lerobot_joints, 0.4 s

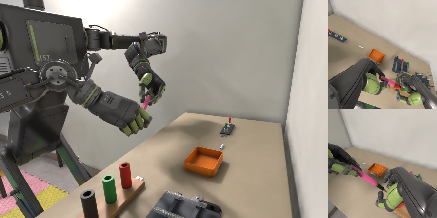R joints 37 38 -46 112 48 -59 57, 479 -55 903, -8 55 -83, 99 14 -1, 14, tips 17 26 107, 17 68 108, 7 44 73, -10 41 64, -22 39 59. L joints 84 44 -99 123 -140 54 -28, 470 23 959, 13 -81 -57, -80 -42 42, 1, tips 16 -35 123, 16 -57 124, 7 -45 63, -10 -43 56, -22 -42 51. Torso joints 415. Base. Camera 786 -435 1087, -47 84 -27, 88 48 -4
{"right_j1.pos": 37.3, "right_j2.pos": 38.5, "right_j3.pos": -46.5, "right_j4.pos": 112.3, "right_j5.pos": 47.7, "right_j6.pos": -59.1, "right_j7.pos": 57.5, "right_grip.pos": 15, "right_thumb_x.pos": 17.4, "right_thumb_y.pos": 26.4, "right_thumb_z.pos": 106.6, "right_index_x.pos": 17.3, "right_index_y.pos": 67.9, "right_index_z.pos": 107.7, "right_middle_x.pos": 6.6, "right_middle_y.pos": 43.6, "right_middle_z.pos": 73.2, "right_ring_x.pos": -10.1, "right_ring_y.pos": 41.2, "right_ring_z.pos": 64.0, "right_little_x.pos": -21.6, "right_little_y.pos": 39.1, "right_little_z.pos": 59.1, "left_j1.pos": 84.2, "left_j2.pos": 43.6, "left_j3.pos": -99.4, "left_j4.pos": 122.6, "left_j5.pos": -140.4, "left_j6.pos": 53.8, "left_j7.pos": -28.0, "left_grip.pos": 1, "left_thumb_x.pos": 16.0, "left_thumb_y.pos": -34.7, "left_thumb_z.pos": 123.5, "left_index_x.pos": 16.2, "left_index_y.pos": -57.4, "left_index_z.pos": 124.3, "left_middle_x.pos": 6.7, "left_middle_y.pos": -44.9, "left_middle_z.pos": 62.7, "left_ring_x.pos": -10.2, "left_ring_y.pos": -43.0, "left_ring_z.pos": 56.3, "left_little_x.pos": -22.2, "left_little_y.pos": -41.6, "left_little_z.pos": 50.9, "t1.pos": 415.1, "forward.pos": 0.0, "left.pos": 0.0, "turn_left.pos": 0.0}

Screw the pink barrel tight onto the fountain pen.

{"right_j1.pos": 36.8, "right_j2.pos": 38.4, "right_j3.pos": -46.6, "right_j4.pos": 111.9, "right_j5.pos": 47.4, "right_j6.pos": -58.5, "right_j7.pos": 57.2, "right_grip.pos": 15, "right_thumb_x.pos": 17.0, "right_thumb_y.pos": 25.7, "right_thumb_z.pos": 106.7, "right_index_x.pos": 17.0, "right_index_y.pos": 68.3, "right_index_z.pos": 107.6, "right_middle_x.pos": 6.6, "right_middle_y.pos": 43.3, "right_middle_z.pos": 74.4, "right_ring_x.pos": -10.1, "right_ring_y.pos": 40.3, "right_ring_z.pos": 65.8, "right_little_x.pos": -21.1, "right_little_y.pos": 39.4, "right_little_z.pos": 59.7, "left_j1.pos": 87.1, "left_j2.pos": 37.3, "left_j3.pos": -93.9, "left_j4.pos": 112.2, "left_j5.pos": -106.8, "left_j6.pos": 65.7, "left_j7.pos": -19.2, "left_grip.pos": 0, "left_thumb_x.pos": 17.8, "left_thumb_y.pos": -56.5, "left_thumb_z.pos": 114.6, "left_index_x.pos": 20.3, "left_index_y.pos": -36.4, "left_index_z.pos": 114.5, "left_middle_x.pos": 6.6, "left_middle_y.pos": -45.0, "left_middle_z.pos": 63.1, "left_ring_x.pos": -10.4, "left_ring_y.pos": -43.2, "left_ring_z.pos": 56.2, "left_little_x.pos": -21.8, "left_little_y.pos": -41.6, "left_little_z.pos": 50.8, "t1.pos": 419.4, "forward.pos": 0.0, "left.pos": 0.1, "turn_left.pos": 0.0}
